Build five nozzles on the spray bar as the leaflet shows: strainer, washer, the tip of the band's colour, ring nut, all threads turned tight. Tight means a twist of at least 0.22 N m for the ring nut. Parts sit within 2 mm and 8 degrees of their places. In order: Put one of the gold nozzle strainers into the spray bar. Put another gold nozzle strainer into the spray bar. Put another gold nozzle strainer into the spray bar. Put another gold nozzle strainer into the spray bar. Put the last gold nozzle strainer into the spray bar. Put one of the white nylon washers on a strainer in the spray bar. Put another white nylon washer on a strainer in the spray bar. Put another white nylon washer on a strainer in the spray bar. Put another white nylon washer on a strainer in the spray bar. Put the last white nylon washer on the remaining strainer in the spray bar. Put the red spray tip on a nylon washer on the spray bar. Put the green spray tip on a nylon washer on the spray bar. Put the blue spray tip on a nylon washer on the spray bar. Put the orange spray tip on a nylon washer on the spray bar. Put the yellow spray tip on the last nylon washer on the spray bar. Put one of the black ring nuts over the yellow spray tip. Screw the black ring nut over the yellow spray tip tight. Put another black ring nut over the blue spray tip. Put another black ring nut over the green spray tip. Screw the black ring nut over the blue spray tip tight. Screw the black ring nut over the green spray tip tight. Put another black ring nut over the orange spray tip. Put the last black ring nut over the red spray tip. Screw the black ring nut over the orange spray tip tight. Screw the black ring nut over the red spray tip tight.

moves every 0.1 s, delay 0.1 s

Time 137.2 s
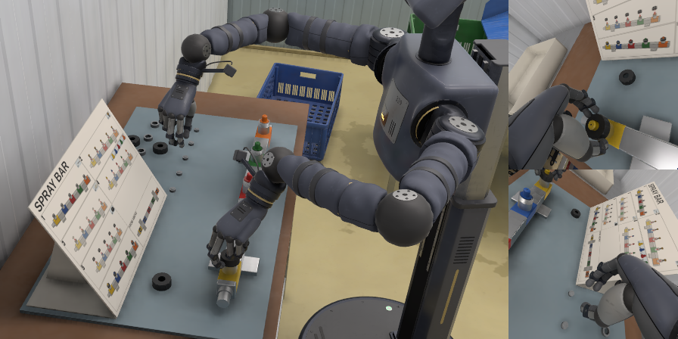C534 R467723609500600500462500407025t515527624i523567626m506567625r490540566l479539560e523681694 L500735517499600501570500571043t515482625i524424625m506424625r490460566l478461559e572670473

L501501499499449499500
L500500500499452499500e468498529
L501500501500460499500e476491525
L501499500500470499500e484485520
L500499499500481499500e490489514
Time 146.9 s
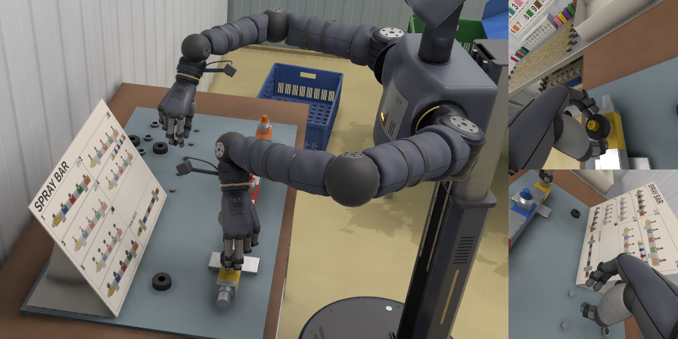C534 R467723609500600500462500407025t515527624i523567626m506567625r490540566l479539560e523681694 L500735517500600500478500598043t515483625i524424625m506424626r490460566l479461560e551664491

L501500500500500500500
hold
L500500500
Lt500494499i500505500m500506499
L500500500500502500500
L500500500500503500500t500499500i500505500m500505500
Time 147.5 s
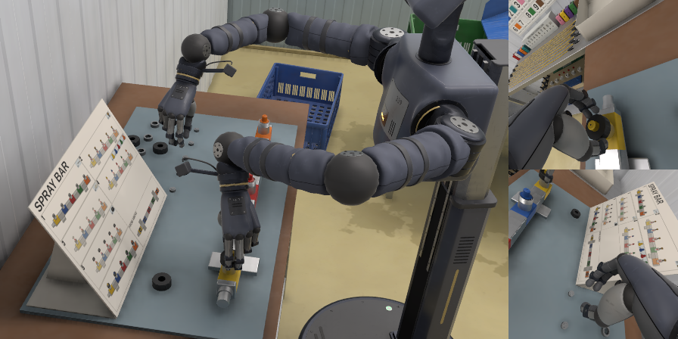C534 R467723609500600500462500407025t515527624i523567626m506567625r490540566l479539560e523681694 L500735517500600500478500598039t515481624i524427625m506427625r490460566l479461560e551664491

Li500502500m501500500
L500499500500501500500t501490499i499503500m500504499r500500499l500500499
L500500500500501500500t502478495i499508498m500509497r500500497l500500497
L500500500500506500500t503468490i498513496m499514495l501500497
L501500500500516500500r500500497
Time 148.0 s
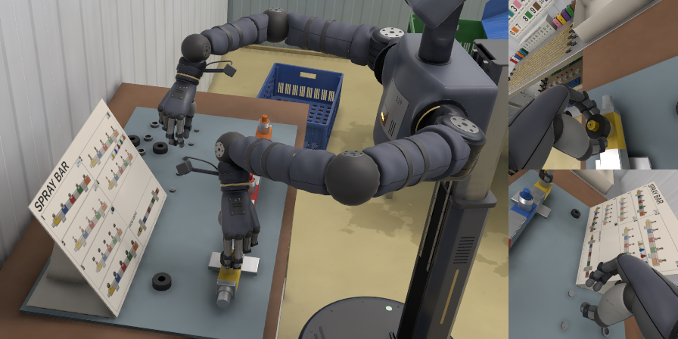C534 R467723609500600500462500407025t515527624i523567626m506567625r490540566l479539560e523681694 L500735517500600500482500598035t515479624i524430625m506429625r490460564l478461558e552663491

L500499499500528500500t502470490i499515496m500516494r500500497l501499498
L500499499500541500500t501471491l501500498e521493480
L500500499500550501500t501470491m500515495r500500497l500500498
L500500500500554501500l500500498e536499470
L500499500500554500500t501469490r500499497l500500498
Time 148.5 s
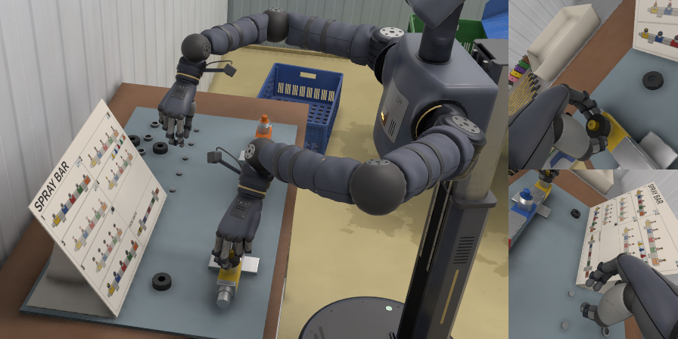C534 R467723609500600500462500407025t515527624i523567626m506567625r490540566l479539560e523681694 L500735517500600500559500581034t516479624i525430625m506430625r490460560l479460554e565662479

L500500500500554500500
L500500501500552500500r500499498l500499498e542507475
L500499500501547501500
L500500500501542500500
L501500500500539500500r499499499l500499499
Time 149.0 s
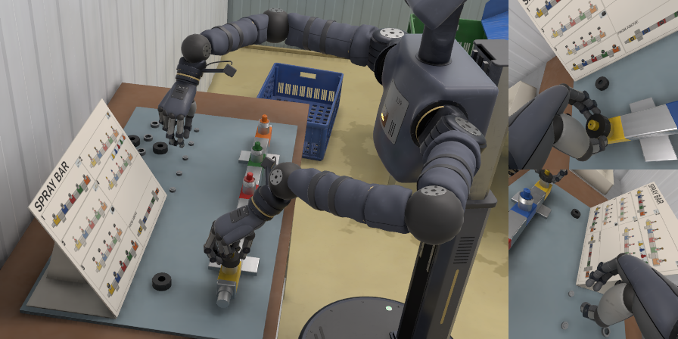C534 R467723609500600500462500407025t515527624i523567626m506567625r490540566l479539560e523681694 L500735517501600500600499509033t516478624i525430625m506429625r490459557l478459552e583665469

L501500500501536500500e511499496
L500500500501533500500
L500499500501532500500r500498499e501509498
L501499500500533500500
L500500500500533501500
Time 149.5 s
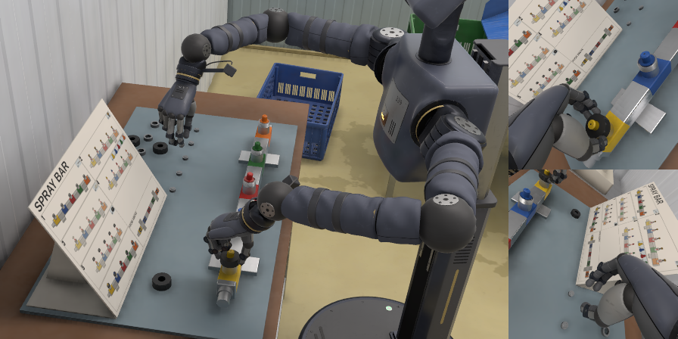C534 R467723609500600500462500407025t515527624i523567626m506567625r490540566l479539560e523681694 L500735517501600500584499446033t516478624i525430625m506429625r490457556l478458551e588667467

L500500500500534501500
L501499500500538500500e481507507
L501499500500543500500
L501500500500548500500e467505516
L501499500500552500500
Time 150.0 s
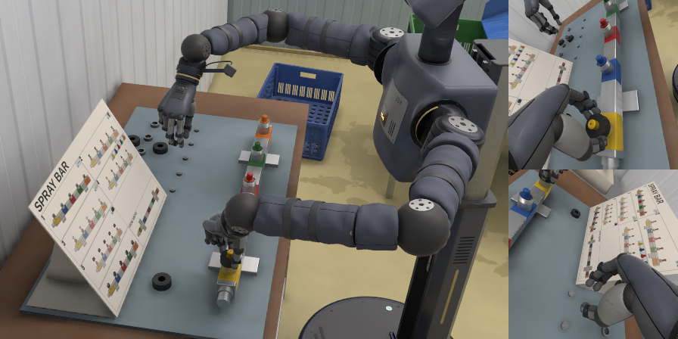C534 R466723609500600500462500407025t515527624i523567626m506567625r490540566l479539560e523681694 L501735517500600499527499404033t516478624i525430625m506429625r490457556l478458551e579672470

L501499500500554500500t500470491e458503527
L501499500500554500500
L501499500500555500500e461500533
L501499500500555500500
L501499500499549500500e474497528
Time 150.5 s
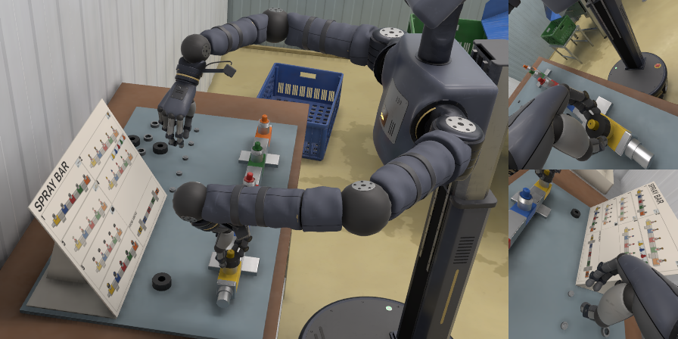C534 R466723609500600500462500407025t515527624i523567626m506567625r490540566l479539560e523681694 L501735517499600501431500427033t516478624i525430625m506430625r490457556l478458551e557674483

L501499499499540500500
L501499499499529500500
L501499498499518500500t495470490
L501499498499510500500
Lt492470490
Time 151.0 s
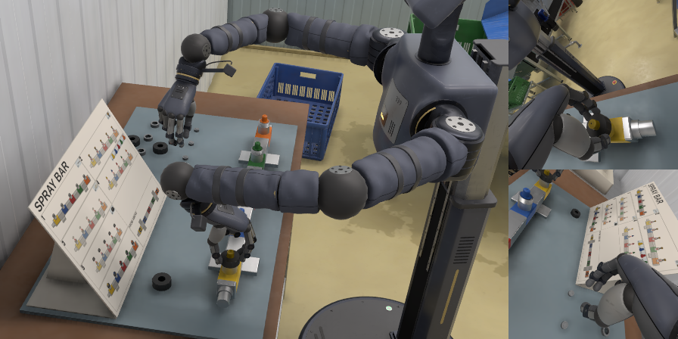C534 R466723610500600500462500407025t515527624i523567626m506567625r490540566l479539560e523681694 L500735517500600500403500476033t521478624i524430625m505431625r490457556l478458551e548673493

hold
Lt491470490
Ri500501500 Lt493471491i498514497
R499493501500503500500t500491500i500509500m500509500 Lt495486497i499507499m501506498
R496482503500507500500t500486500i500514500m500514500 L501498498t500501500i501500500m500500501
R486477511500510500500 L501494498500496500500t500502500i500499500m500499500
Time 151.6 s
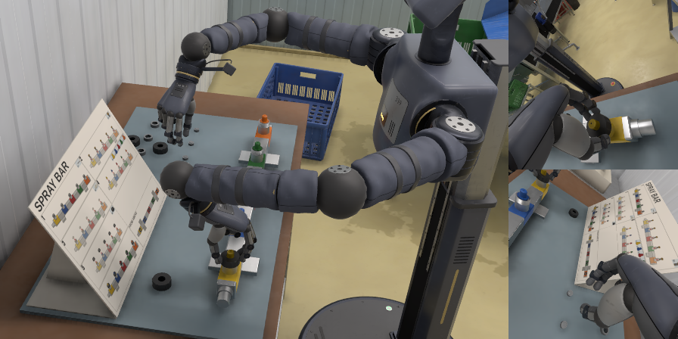C534 R466721610500600500459500409035t515522625i524572626m506572626r490540566l479539560e523680694 L500735517500600500403500477034t521479625i524429626m505430626r490457556l478458551e548673493

R473479521500512500500 L501487498500488500500t500503500i500497500m500497500e505492495
R463485528500513500500 L499478499500481500500t500503500i500496500m500497499e507488493
R459493530500513500500 L497470501500475500500t498507500i500491500m500491500r500502502l500501502
R456498525501513501500 L488475502500473500500t496507500i500493500m501492500r500501504l500501503
R453500517501513501500 L474488501500473500500t495504500m501494500r500502507l501503504
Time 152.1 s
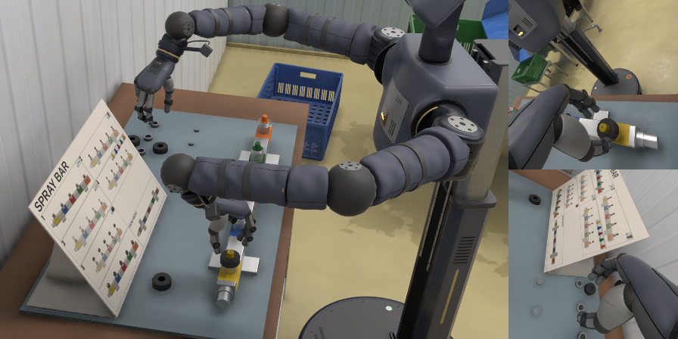C534 R445713623500600500437500422053t515513624i524581626m506581626r490540566l479539560e521676690 L498723517500600500418500442050t519486625i524421626m505422626r490458558l478459553e551669490

R452501501500514500500 L465504502500472500500l501501505
R453503483500514500500 L464516502500472500500t498500500m501499500r500500504
R460511472501513501500 L467524501500473500500r500500502l500500503e487513518
R469523469501513501500 L469526501500473501500t499500500r500500502
R480536477501514501500 L471526502499473501500l500500502
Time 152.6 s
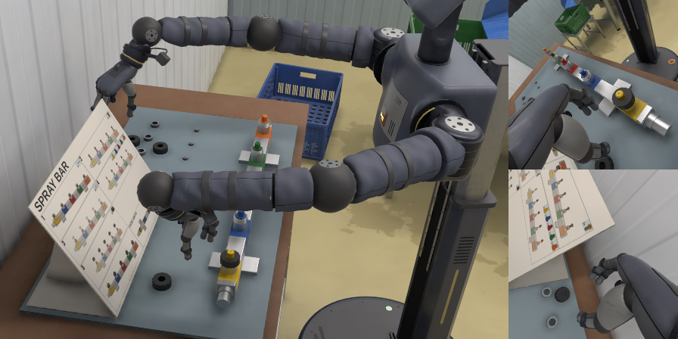C534 R423718614501600500419501441053t515513624i523581626m506581626r490540566l479539560e514676660 L480731517500600500459500409053t516488625i524419626m506419626r490459564l478461558e543675500

R490546487501514501500 L471528502499473501500
R495552496500513501500e501520496 L472528503500472501500r500501501
R498553499500513501500e501520499 L474528503500472501500
R500545500500513501500e501520498 L480525501500475501500
R501534498500511501500 L488519500500478501500
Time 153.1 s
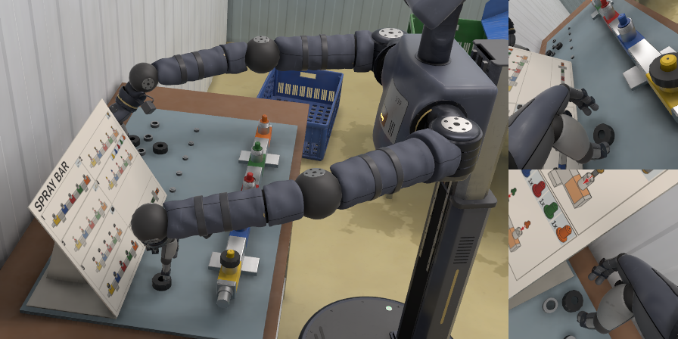C534 R420742611501600500408501461053t515513624i524581626m506581626r490540566l479539560e514685654 L467745518501600500505500400053t515488625i524419626m506419626r490460566l478461559e540684505

R501520498500507501500 L495512499499485501500
R501508499 L499505500
hold
hold
hold
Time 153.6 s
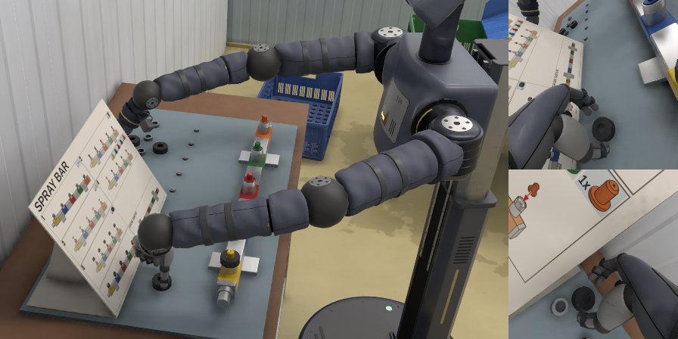C534 R420750611500600500405500470053t515513624i524581626m506581626r490540566l479539560e515690652 L464749517500600499522499403053t515488625i524419626m506419626r490460566l478461559e542685501

R500499500
hold
L500501500
hold
hold
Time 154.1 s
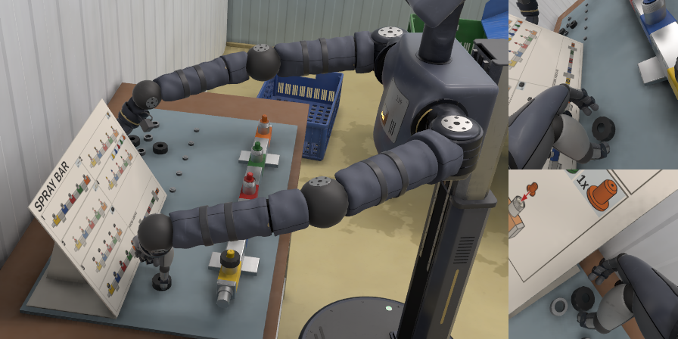C534 R420750611500600500405500469053t515513624i523581626m506581626r490540566l479539560e515690652 L464749517500600499522499402053t515488625i524419626m506419626r490460566l478461559e542686501

hold
R500505500t500507500i500495500m500495500 L500505500t500495500i500505500m500506500
R500511500 L501511501
R500512500t500506500i500495500m500495500 L500512501t500495500i500505500m500506500
R500509500t500504500i500495500m500495500 L500509500t500496500i500506500m500506500
R500505500t500504500i500494500m500495500 Lt500496500i500506500m500506500
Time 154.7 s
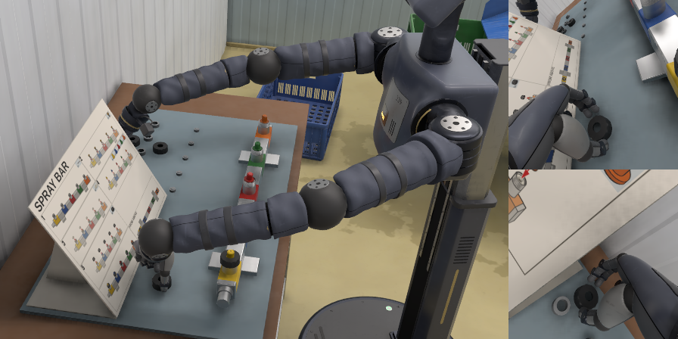C534 R420754611500600500405500469041t515520624i523575626m506576626r490540566l479539560e515692650 L464754518500600500522500402042t515483625i524425626m506426626r490460566l478461559e542688503

Rt500504500i500494500m500495500 Lt500496500i500506500m500506500
Rt500501500i500499500m500499500 L500500500t500500499i500506500m500500499
Rt501509498i500496499m500496498r500500499l500500499 Lt500498499i499501499m500502499
R500500500t501518496i499493498m500493497r500500497l500500497 Lt500489498i499504499m500505498r500500499l501500499
Rt502523494i499489497m500490496l501500497 Lt501480496i499506498m500509497r500500497l501500497
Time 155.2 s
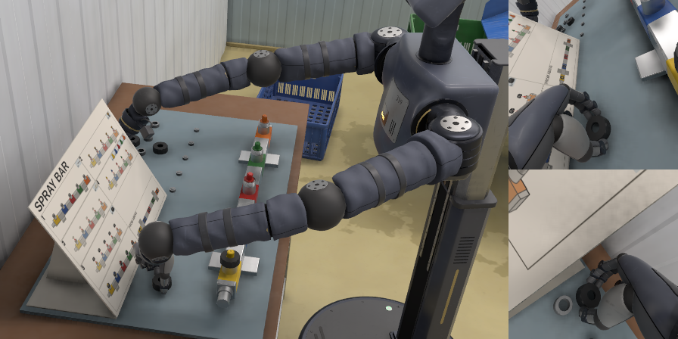C534 R420754611500600500405500469036t515521624i524572626m506572625r490540565l479539559e515692650 L464754518500600499522500402038t515483624i524431625m506430625r490460566l478461559e541689503

Rt501521494r500500497 Lt501479496i499509498m500510497
Rt502522494i499488497m500490497r500500497l501501498 Lr500500497l501500497
R500498500500499500500l501500498 L500499500500499500500t502480496i499509498m499511497r500500497l501500498
R500488500500493500500r500500497l500500498 L500496500500495500500l500500498
R500476500500486500500i498489498r500500497l500500498 L501492500500490500500t502479495r500500497l500500498
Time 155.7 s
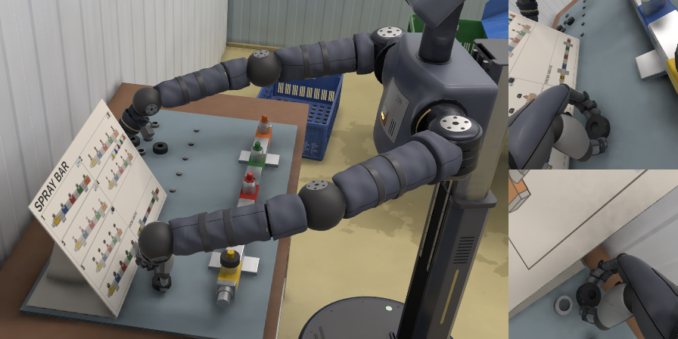C534 R420754611500600500405500467034t515522624i525571625m506572625r491540561l479539555e515692650 L464754518500600499524499403035t515480624i524431625m506430625r490460561l479461555e543688501

R501463501500481500500 L504489502500486500500i498510498m500511496l500500498
R502454501500478500500r499501498l500501498 L507487505500484500500r500499497l500499498
R505451506500476500500 L512486509500483500500l500499498
R510456513500476500500 L515486511501483500500
R516468523500478500500i498488497r500501498l500501499 L515487512501484500500t501478495i499510497r500499499l500499499
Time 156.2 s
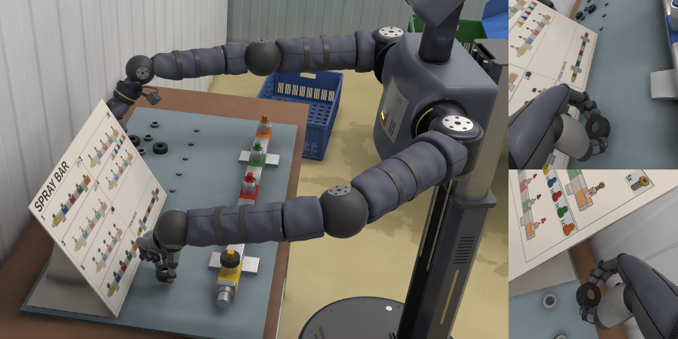C534 R421731612500600500425500434034t515522624i524572626m506572625r490541558l479540552e514681651 L468748520500600499550499413034t516480624i523431626m506430625r490459558l479460552e554679486

R521480531500479500500 L514488513500486500500
R525490537500479499500e506501549 L515487514500486500500
R528496540500478499500r500502499e508503545 L516487514500484500500r499499499l500499499
R530499541500477499500e511505540 L517487513500483500500
R531500541500476499500e512504534 L517486512501483500500
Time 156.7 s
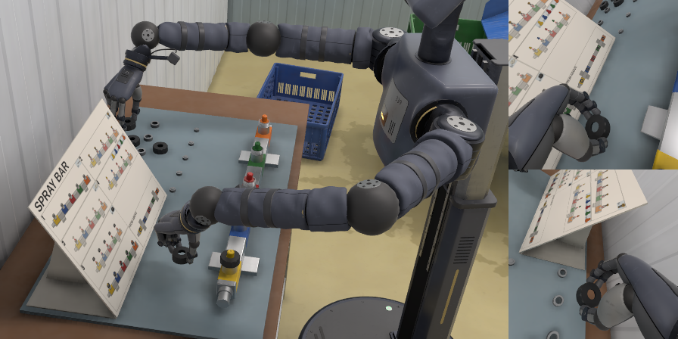C534 R431723629499600500454500411034t515522624i524572625m506572625r490542556l478541551e515681673 L475742527500600499571499429034t515480624i524431625m506430625r490458557l478458551e561671481

R534502539500476499500e512504533 L517486513501483500500e510477497
R538502534500476499500 L517486514500483499500e509481498
R543502522500476499500 L517486514500483499500e507488498
R548502507500476499500 L517487513500483499500e507492497
R550502493501476499500 L517487512500483500500e505496498
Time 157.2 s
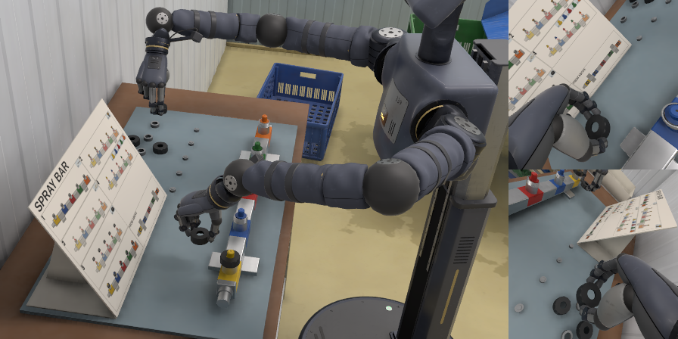C534 R453723649499600500503500400034t515522624i524572625m506572625r490543556l478541551e524685697 L485733536500600500591500458034t515480624i524431625m506430625r490458556l478458551e567658479

R548501483501477499500 L516487512500482500500e503497499
R547502477500477499500 L516487513500482500500e500493502
R546502475500476499500 L517487514500483500500
R546502475500476499500 L517488514500483500500
R546502475500476499500 L518490514500483499500
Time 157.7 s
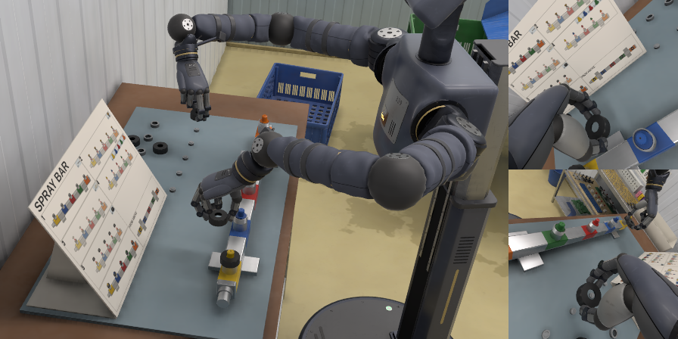C534 R479723640499600500547500412034t515522624i524572625m506572625r490543556l478541551e529688703 L494726543500600500599500490034t515480624i524431625m506430625r490458556l478458551e567655480

R546501475500476499500 L518492515501483499500
R546501475500477499500e497501496 L518496515500483500500
R545502475500477499500 L516501512500483500500
R544504476500477499500 L512505510500483500500
R537508480501478499500 L508508507500485499500e485496516
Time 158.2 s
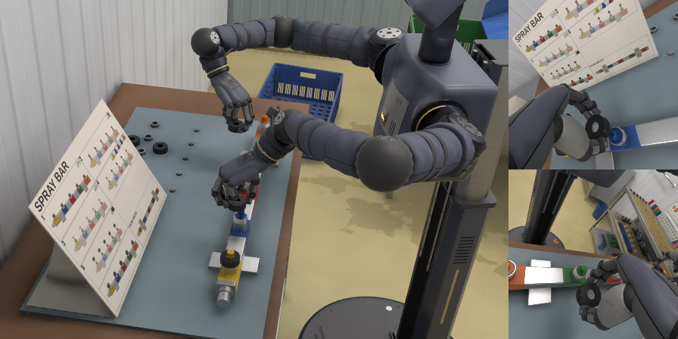C534 R502723629499600499578501438034t515522624i524572625m506572625r490543556l478541551e528689702 L503724550500600500598500519034t515480624i524431625m506430625r490458556l478458551e562651485

R525511486500481499500 L504509503500487499500e487497515
R514510493500488499500 L501507501500491500500
R506505497500495499500 L500503500500496500500
hold
hold
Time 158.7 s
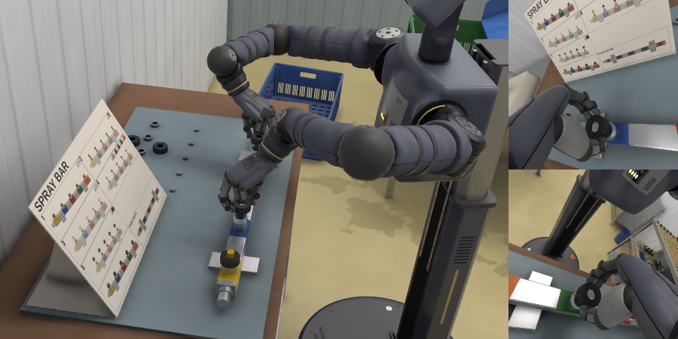C534 R515727623500600500593500463034t515522624i524572625m506572625r490543556l478541551e525692697 L505727552500600500592500539034t515480624i524431625m506430625r490458556l478458551e556650491

R500501500 L500500500
R499505500 L499505500
R498509500 L499510501t500478495m500512496r500499500
R498510500 L500510501
R500509500 L500509500
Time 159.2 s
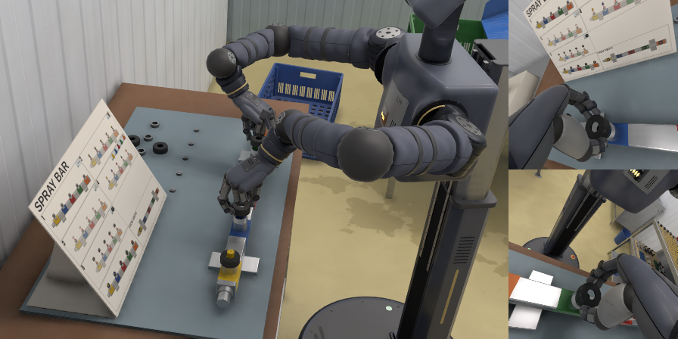C534 R514729623500600500593500462034t515522624i524572625m506572625r490543556l478541551e525693697 L504729552500600500592500539034t515480624i524431625m506430625r490458556l478458551e555652491

R501507500 L500507500
R500506500 L501506500
R500506500 L501506500
R500505500 L500505500
R500503500 L500503500
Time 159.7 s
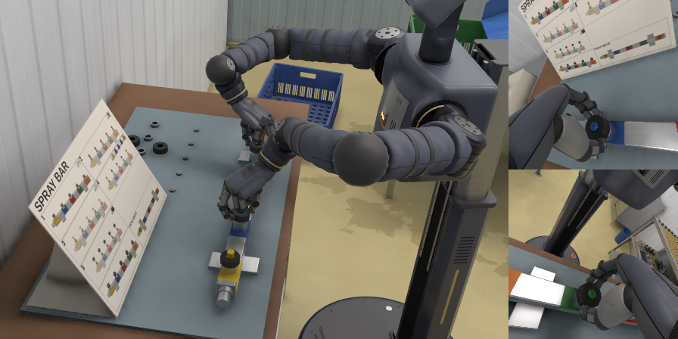C534 R514734623500600500593500462034t515522624i524572625m506572625r490543556l478541551e526695697 L504734552500600500592500539034t514480624i524431625m506430625r490457556l478458551e554654492

Lt502478495i499509498m499512495
hold
hold
Re499491502
Re498481503
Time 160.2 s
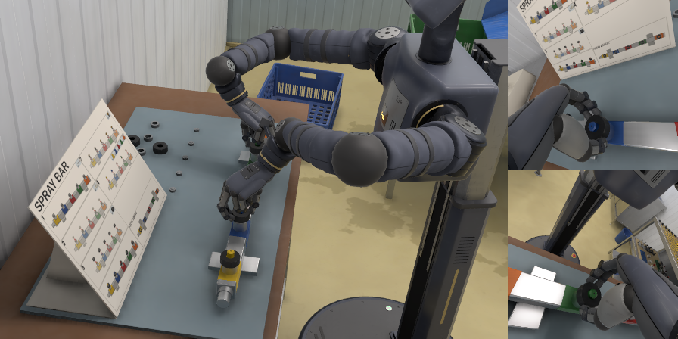C534 R514734623500600500593500462034t515522624i524571625m506571625r490543556l478541551e526695697 L504734553500600500592500539034t514480624i524432625m506430625r490457556l478458551e554654492

Re498473504
Re498470503
Re498470501
Re499472499 Le500501499
Re499473498
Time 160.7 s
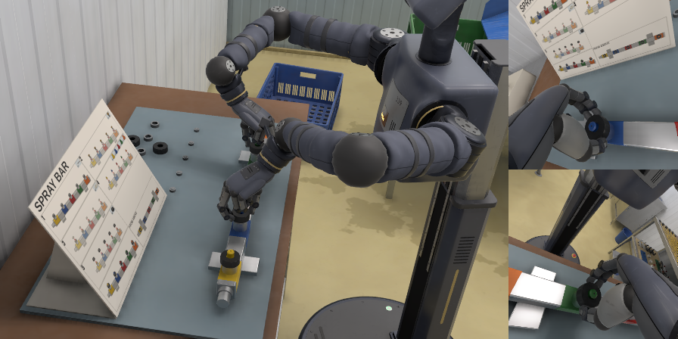C534 R514734623500600500593500462034t516522624i524571625m506571625r490543556l478541551e525678698 L504734553500600500592500539034t514480624i524432625m506430625r490457556l478458551e554655492

Re499473496
Re499470493
Re500471493 Lt503478495m500512496e500498502
Re500472491
Re500473489
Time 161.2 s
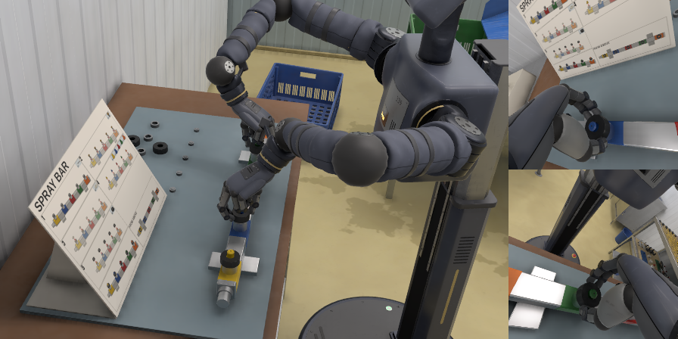C534 R514734623500600500593500462034t516522624i524571625m506571625r490543556l478541551e524663694 L504734553500600500592500539034t515480624i524432625m506430625r490457556l478458551e554654492

R500501500500501500500
R500500500500503500500 L500500499500502500500
R500500500500510500500e504506510 L500500500500510500500
R500500500500519500500e509512520 L500500500500520500500
R500500500500532500500 L500500501500532500500
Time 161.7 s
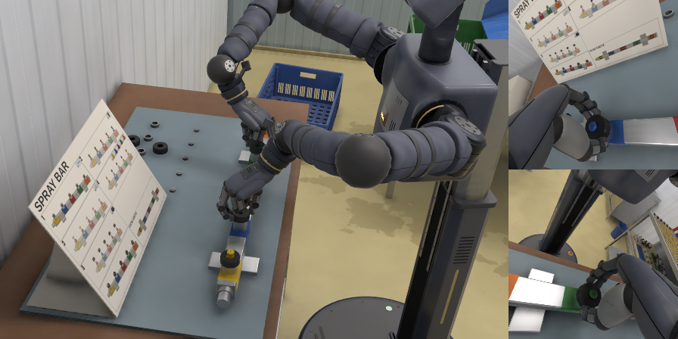C534 R514734623500600500586500448034t515522624i524571625m506571625r490543556l478541551e527661697 L504734552501600500597499524034t517480624i524431625m506431625r490457556l478458551e557654489

R500501500500544501500 L501501501500544500500e527503473
R500500500500545501500 L501500501500545501500
R500500500500538500500e522504526 L501501501500538500500e517492489
R500501500499533499500 L501501500501534500500
R500500501499531500500 L501501500501531500500
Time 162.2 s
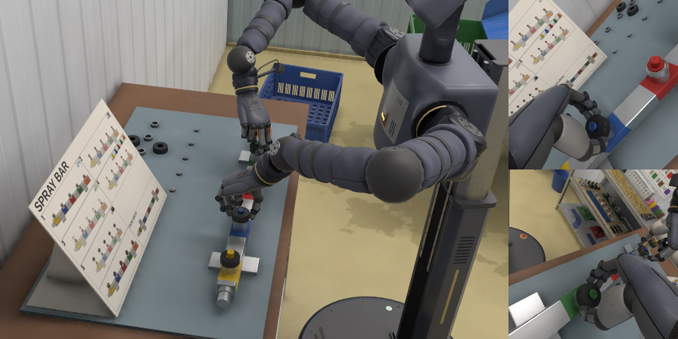C534 R514734623500600500527500404034t515522624i524571625m506571625r490543556l478541551e538662713 L505734553500600500587499451034t517480624i524431625m506431625r490457556l478458551e568653480

R500500500500528500500e513484507 L501501500500528500500t499478495
R500501500501527500500 L500500500500526500500e500516494
R500501500501526500500 L500501500500526500500e501534487
R500501500500525500500 L500501500500526500500e499538489
R500501500500524500500e504480494 L500500500500525501500e497532494
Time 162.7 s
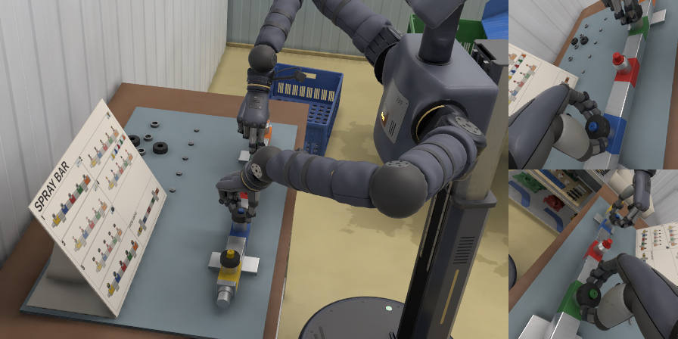C534 R514734623500600500481500402034t515522624i524571625m506571625r490543556l478541551e542653714 L505734553501600500557499418034t516480624i524432625m506431625r490457556l478458551e569659478

R500501500500523500500e502498501 L500500500501524501500e496528498
R500501500500523499500e501514507 L500500500500523500500e492526500
R500501500500525499500e499524511 L500500500500524500500
R501501500501532500500e493534507 L500501500500532500500e483518510
R500501501501540500500e486532500 L501501500500539500500
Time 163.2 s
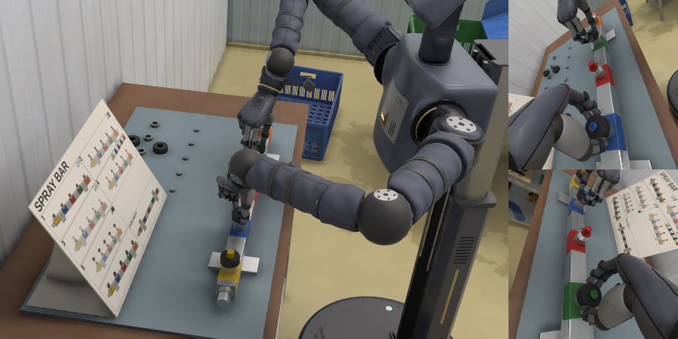C534 R515734623500600501434501425034t514522624i524571625m506572625r490543556l478541551e542657716 L505734553500600500505500400034t516480624i524432625m506431625r490457556l478458551e563676479

R499501501500546500500 L501501499500545500500
R500501500500550500500 L500501499500549500500e469504530
R500501500500553500500 L500501500500552500500
R500500500501553500500e461498447 L501501499500552500500e470497537
R500500500501553500500 L500501499499552500500
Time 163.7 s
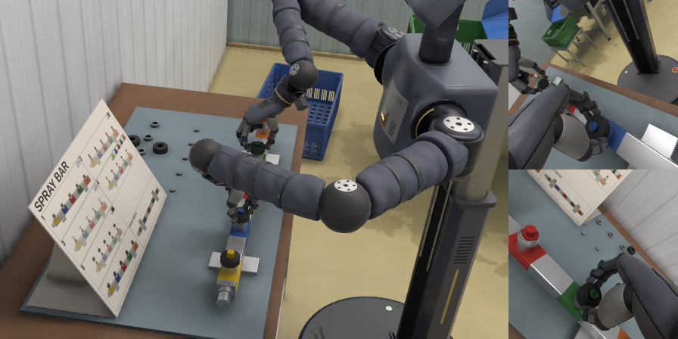C534 R514734623500600499400501508034t514522624i524571625m506572625r490543556l478541551e526661697 L506734552500600501423501436034t516480624i524432625m506431625r490457556l478458551e547678494

R500500500501553500500e473501448 L500501500499552501500e477494536
R500500500501552499500e482490451 L500500500499552501500e482487533
R500500500502552499500e490475452 L500500500499552500500e486475532
R500500500501547499500e496474461 L500500500499547500500e490476526
R501500500501539499500e500476470 L500500500499538500500e495484517
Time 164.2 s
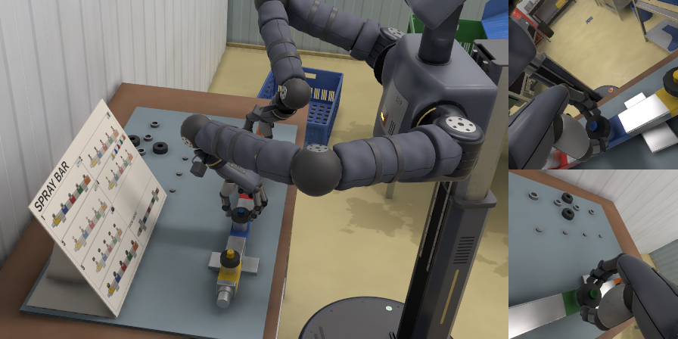C534 R514734623500600500443500582034t514522624i524571625m506572625r490543556l478541551e519656676 L505734552500600501402500518034t516480624i524432625m506431625r490457556l478458551e538672508

R502501500501528499500e511456463 L500500500499528500500e497484512
R501500500500518499500e519448460 L500500500499518501500t498478495
R501499500500510500500e514467474 L501500499500509501500
hold
hold
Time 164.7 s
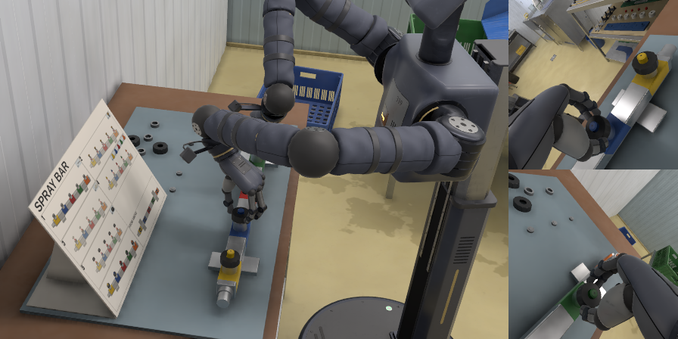C534 R514734623499600500478500598034t515522624i524572625m506572625r490543556l478541551e525637659 L505734552500600501415500553034t516481625i524432625m506431625r490457556l478458551e536666514

Rt504521494m500491498
R500500500
hold
Rt502515497i499491498m500493498 Lt499484497i499506499m500508498
R501500501500499500500t501504500i500497500m500498500 Lt499495499i500502499m500502499
R501500501500498500500t500499500i500501500m500501500e498505505 L501500501499498500500t500501500i500499500m500499500
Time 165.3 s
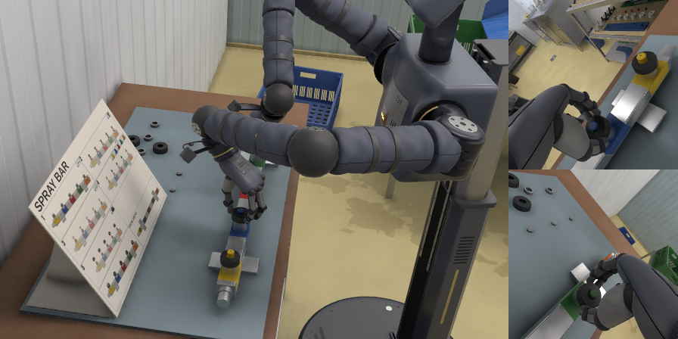C534 R514734623500600500478500597034t515522624i524572625m506572625r490543556l478541551e525636658 L505734552500600501415500553034t516481625i524432625m506431625r490457556l478458551e536666514

R501500500500498500500t500498500i500503500m500503500e496509507 Lt500502500i500498500m500498500
R501500500500496500500t500498500i500503500m500503500e497506506 L500500501500496501500t500503500i500497500m500497500
R500500500500487500500 L500500500500487501500t500503500i500497500m500497500
R500500500500476500500 L501500499500475500500t500502500i500497500e501502495
R500500500500462500500r500499501l500500501 L501500500500462500500t500499500i500496500m500497500r500501502l500501501
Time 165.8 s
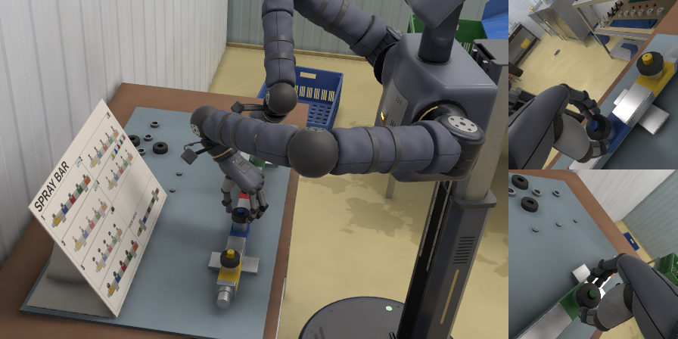C534 R514734623500600500462500593041t516519624i524575626m506575625r490543556l478541551e525638662 L506734552500600500408500539043t516485625i525428625m506427625r490457556l478458551e537667512

R501500501500452500500t499499500r500498504e505500529 L500500501500452501500t499497500i499497500r500502504l501503503e508505480
R501500501500449500500r500499503l501498505e501517548 L500500501500448500500r500501503l500501504
R500500501500448500500r500498506l500499503 L500500501500448500500r500501506l500501503
R499500501499448500500r500499504l501498504e514518560 L500500501501448500500l500500502e522500465
R500499500499448500500l501498503e522528569 L501500500501448500500r500501505l501500502
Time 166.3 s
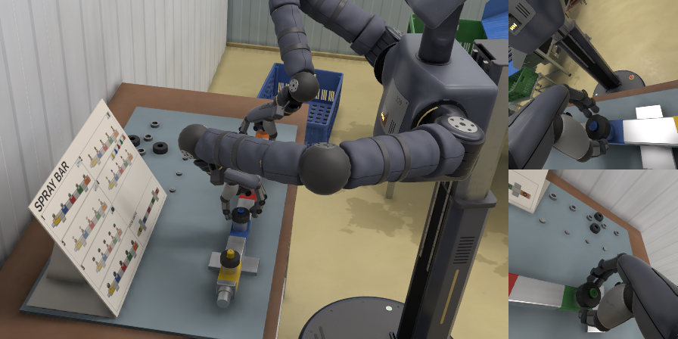C534 R514735623500600500406500535042t515518624i524575626m506575625r490541560l478540555e526641679 L505734552500600499409500459043t515483625i524425625m506425625r490459561l478460554e542668502

R500500500500448500500r500500502l501499503 L501500500500448500500r500500502
R500500501500448501500r500500502 L500500501500449501500t500499500l500500502e530493466
R500499501499451500500r500500502 L500499501500452501500r500500501
R500500500499455499500r500500502l500500501 L500499500500455501500l500500502e527487477
R499500500499464500500i499500500 L500500500501463501500
